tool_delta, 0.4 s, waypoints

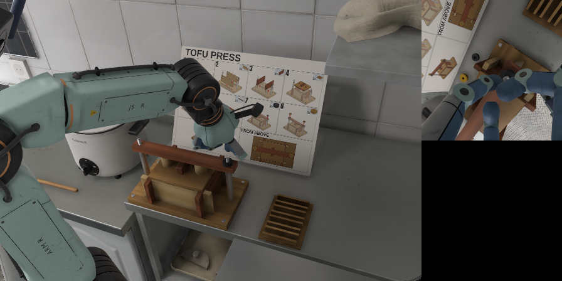R -10 584 704, 21 89 40, -38 45 -80, 8, tips 0 5 145, 13 7 115, -14 8 115. Base. Camera 774, -5 63 78, 100 9 0

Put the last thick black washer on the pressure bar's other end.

R500500501499500499501t500494502i503502493m498502494 B500500500
